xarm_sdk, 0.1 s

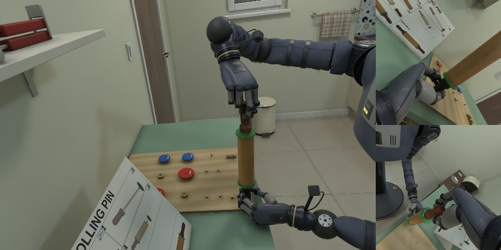R 437 15 338, 0 0 -100, -45 89 0, 18, tips 14 29 124, 24 61 126, 6 62 125, -9 40 61, -21 40 55. L 436 18 61, 56 -83 -5, -83 -56 -2, 18, tips 16 -28 124, 23 -61 125, 6 -61 125, -10 -43 56, -22 -42 50. Base. Camera 447 639 629, 21 -87 -45, -98 -17 -11
right.set_servo_cartesian([436.9, 15.4, 338.0, -179.7, 0.0, -153.1])
right.set_gripper_position(157)
right.move_thumb(14.0, 28.9, 124.0)
right.move_index(24.0, 61.5, 125.5)
right.move_middle(6.2, 61.9, 124.9)
right.move_ring(-9.4, 39.9, 61.1)
right.move_little(-20.9, 39.7, 55.1)
left.set_servo_cartesian([435.7, 18.2, 61.5, -157.5, -86.7, -78.3])
left.set_gripper_position(162)
left.move_thumb(15.7, -28.0, 124.2)
left.move_index(23.3, -61.1, 125.2)
left.move_middle(6.4, -61.5, 125.4)
left.move_ring(-10.4, -43.1, 55.6)
left.move_little(-22.2, -41.9, 50.4)
base.move(0.0, 0.0, 0.0)

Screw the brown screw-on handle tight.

right.set_servo_cartesian([436.7, 14.8, 337.9, -179.6, 0.4, -174.5])
right.set_gripper_position(25)
right.move_thumb(16.1, 43.8, 119.7)
right.move_index(22.3, 52.6, 122.8)
right.move_middle(6.0, 55.9, 122.4)
right.move_ring(-9.4, 39.9, 58.4)
right.move_little(-20.8, 40.2, 53.3)
left.set_servo_cartesian([436.0, 18.4, 59.1, -159.9, -86.3, -75.7])
left.set_gripper_position(30)
left.move_thumb(13.5, -45.0, 119.2)
left.move_index(21.8, -52.1, 122.2)
left.move_middle(5.6, -52.3, 121.4)
left.move_ring(-10.6, -43.4, 55.5)
left.move_little(-21.8, -41.9, 50.3)
